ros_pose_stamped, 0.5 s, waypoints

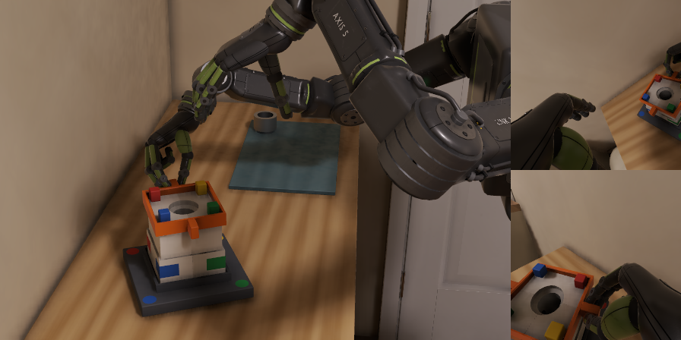R 631 -17 159, -20 52 -83, 92 40 2, 9, tips 15 34 124, 23 57 125, 7 57 125, -10 43 56, -22 42 51. L 464 229 409, 0 0 -100, -100 0 0, 96, tips 15 12 123, 21 -106 124, 4 -106 125, -13 -107 122, -28 -104 102. Base. Camera 327 1281 823, 10 -90 -43, -99 -12 0
right_pose: {position: {x: 0.6308, y: -0.0173, z: 0.1593}, orientation: {x: -0.524, y: -0.801, z: -0.168, w: 0.237}}
right_gripper: {position: 0.0087}
right_thumb: {thumb_x: 0.0155, thumb_y: 0.0337, thumb_z: 0.1239}
right_index: {index_x: 0.0233, index_y: 0.0575, index_z: 0.1253}
right_middle: {middle_x: 0.0071, middle_y: 0.0573, middle_z: 0.1252}
right_ring: {ring_x: -0.0104, ring_y: 0.0432, ring_z: 0.0558}
right_little: {little_x: -0.0221, little_y: 0.0422, little_z: 0.0506}
left_pose: {position: {x: 0.4642, y: 0.2293, z: 0.4088}, orientation: {x: 0.707, y: -0.707, z: 0.000, w: 0.001}}
left_gripper: {position: 0.0960}
left_thumb: {thumb_x: 0.0151, thumb_y: 0.0120, thumb_z: 0.1231}
left_index: {index_x: 0.0211, index_y: -0.1056, index_z: 0.1242}
left_middle: {middle_x: 0.0040, middle_y: -0.1062, middle_z: 0.1253}
left_ring: {ring_x: -0.0125, ring_y: -0.1069, ring_z: 0.1215}
left_little: {little_x: -0.0281, little_y: -0.1044, little_z: 0.1022}
base: {forward: 0.0000, left: 0.0000, turn_left: 0.000}

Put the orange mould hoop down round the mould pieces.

right_pose: {position: {x: 0.6309, y: -0.0171, z: 0.1515}, orientation: {x: -0.524, y: -0.800, z: -0.168, w: 0.238}}
right_gripper: {position: 0.0000}
right_thumb: {thumb_x: 0.0178, thumb_y: 0.0526, thumb_z: 0.1169}
right_index: {index_x: 0.0219, index_y: 0.0476, index_z: 0.1222}
right_middle: {middle_x: 0.0057, middle_y: 0.0482, middle_z: 0.1209}
right_ring: {ring_x: -0.0108, ring_y: 0.0428, ring_z: 0.0554}
right_little: {little_x: -0.0217, little_y: 0.0422, little_z: 0.0505}
left_pose: {position: {x: 0.4640, y: 0.2292, z: 0.4089}, orientation: {x: 0.707, y: -0.707, z: 0.000, w: 0.001}}
base: {forward: -0.0001, left: 0.0001, turn_left: 0.000}
